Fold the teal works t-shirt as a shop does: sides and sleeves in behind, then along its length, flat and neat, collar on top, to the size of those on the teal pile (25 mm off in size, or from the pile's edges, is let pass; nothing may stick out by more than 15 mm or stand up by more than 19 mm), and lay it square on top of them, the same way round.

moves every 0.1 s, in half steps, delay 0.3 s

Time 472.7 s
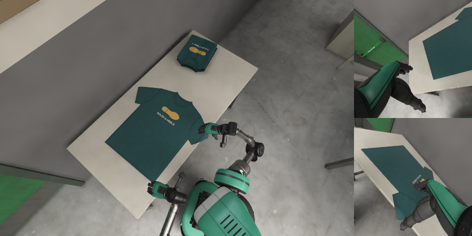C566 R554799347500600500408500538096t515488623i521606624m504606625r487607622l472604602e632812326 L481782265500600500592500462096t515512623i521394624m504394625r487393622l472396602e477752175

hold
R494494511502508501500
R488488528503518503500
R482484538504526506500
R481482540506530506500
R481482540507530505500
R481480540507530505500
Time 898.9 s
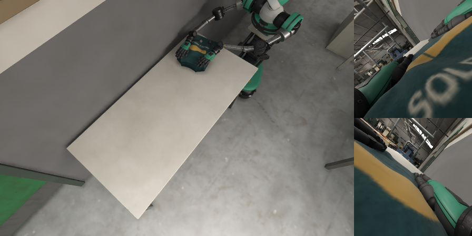C566 R520858558475587458456451425028t551605574i527643597m504654602r482645594l460623586e601820654 L563856535463586466563551559029t555396574i527358597m504346602r483356598l460377586e677810542

L499520496i500500502
Li500502504
hold
Rr500499501 L498520495
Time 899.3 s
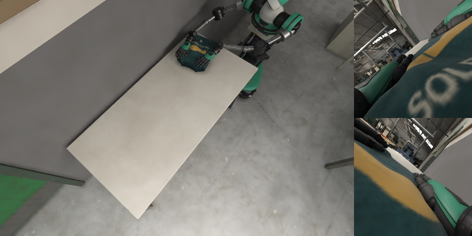C566 R519858558475587458456451425029t550605574i527643597m504654602r482647595l460623586e601820654 L563856536463586466563550559031t555396574i527354593m504346602r483356598l460377586e677810542

Li500502502
Lt500501501
Li500501500
hold
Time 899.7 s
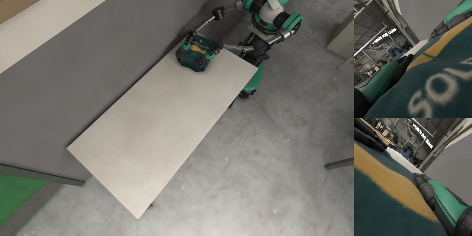C566 R519858558475587458456451425029t550605574i527643597m504654602r482645598l460623586e601820654 L563856535463586466563550559030t555396574i527356596m504346602r483356598l460377586e677810542

hold
Lt501501500i499500500
hold
Lt502501500
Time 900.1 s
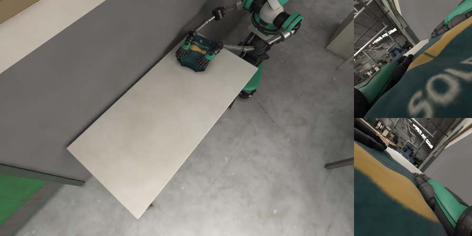C566 R519858558475587458456451425029t550605574i527643597m504654602r482645598l460623586e601820654 L563856535463586466563550560029t554396574i527357596m504346602r483356598l460377586e677810542

Rt501500500
Lt502500501i500500501
hold
Lt501501501
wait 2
Lt500501501i501500500
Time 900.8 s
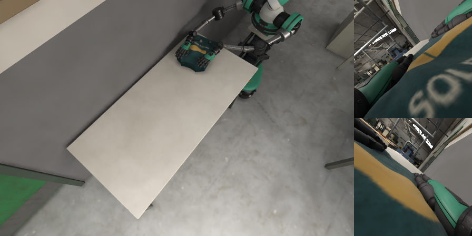C566 R519858558475587458456451425028t551605574i527643597m504654602r482645598l460623586e601820654 L563856535462586467563550560030t556396574i527356597m504346602r483356598l460377586e677810542

hold
R501510498 L498514499t499500501i500500499
R502496501495500502500 L499504502494500498500t499500500
R503484503 L499494504494498500500t498499500i499501500
R504476506492500504500 L502484507494498500500t498499500
R507474511t500500501 L504480512
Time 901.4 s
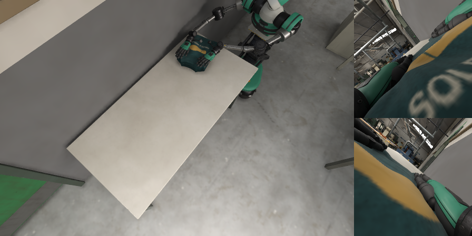C566 R520857558475587458456451425028t551605574i527643597m504654602r482645598l460623586e601820655 L563856535463587466563550560030t554396575i527356597m504346602r483356598l460377586e677810542

R509476516t503499501 L509480516496500501500t499500500
R509478527t503500500 L512480526
R516482538t504499500 L519482537t502500500
R521484548500502500500 L524484547500502500500t504501500
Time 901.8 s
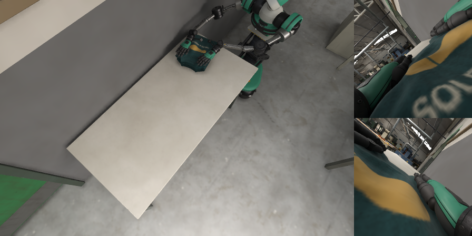C566 R520853560473585455456448427029t551605574i527643597m504654602r482645598l460623586e601819660 L563853537463586464563551559028t552395574i526357597m504346602r483356598l460377586e677809541

R524486558 L526486556e502496494
R527490561498502499500 L528490559500502500500
R527496561 L530496560
R527502561501502498500 L530502560501502498500
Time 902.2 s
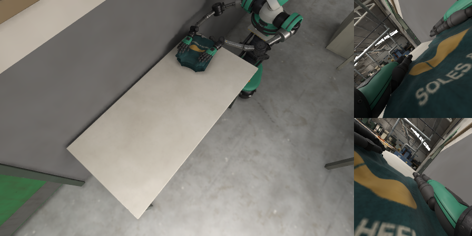C566 R523849568472585455456447428030t556604575i527643597m504654602r482645598l460623586e602817673 L567849545463585463563552558029t554396574i526357597m504346602r483356598l460377586e678809539

R526506563 L530504564
R529510566 L533508567500502500500
R529512566 L533512567500502500500e503528522
R526512558500502500500 L528512557
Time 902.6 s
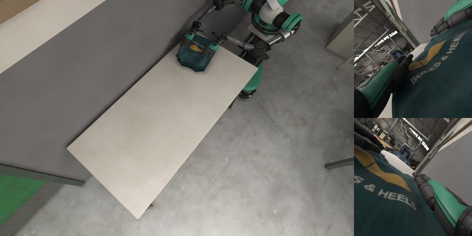C566 R529848582472585455455447429030t556604575i527643597m504654602r482645598l460623586e606812688 L573848558462585464564552557029t555396574i526357597m504346602r483356598l460377586e678811540

R520514545 L520512544501502498500
R512514526 L514514526
R505514508 L507512511
R504512499 L501512503
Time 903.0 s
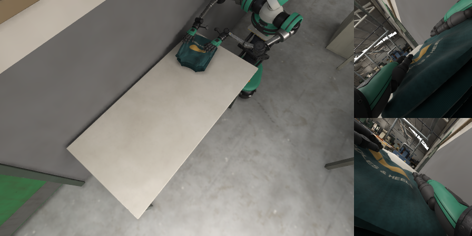C566 R534850595471584455454446429030t556604575i527643597m504654602r482645598l460623586e610803699 L580850571462585464564552556029t555396574i526357597m504346602r483356598l460377586e678815545

R505512498 L500512500e505512504
R508512496 L500512500e507518505
R508512496 L501510498e507518505
R506512496 L501510498e507514505
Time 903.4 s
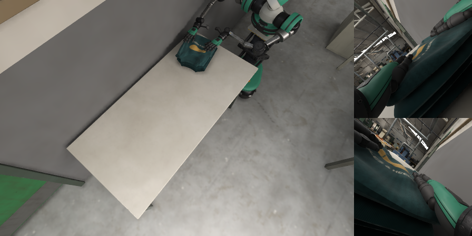C566 R536853597471585455454447429030t556604575i527643597m504654602r482645598l460623586e611804699 L581853573462585465565552556029t555396574i526357597m504346602r483356598l460377586e678817546

R506512496 L500510500
R505510498e496494499 L500510500
R504512499 L500512500t501500500
R503510499 L500510500
